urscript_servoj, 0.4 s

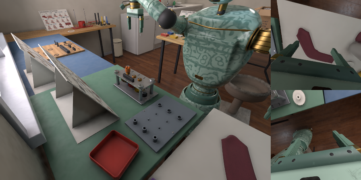R joints 120 -23 65 112 6 147 24, 398 -408 255, 0 0 -100, 0 -100 0, 110. L joints 118 67 -87 89 142 -131 70, 533 439 154, 0 0 -100, 0 100 0, 110. Torso joints 184. Base. Camera 1021 337 461, -51 -62 -59, -76 64 -1
servoj([2.0933, -0.4015, 1.1315, 1.9605, 0.1004, 2.5602, 0.4135]) # right
rq_move(0) # right
servoj([2.0554, 1.1726, -1.5197, 1.5500, 2.4749, -2.2799, 1.2167]) # left
rq_move(0) # left
set_torso([0.184])
set_base([0.000, 0.000, 0.0000])

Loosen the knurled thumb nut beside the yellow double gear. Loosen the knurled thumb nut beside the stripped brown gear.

servoj([2.0936, -0.4000, 1.1322, 1.9595, 0.1006, 2.5601, 0.4130]) # right
servoj([2.0563, 1.1717, -1.5204, 1.5504, 2.4760, -2.2813, 1.2189]) # left
set_base([0.024, -0.007, -0.0180])
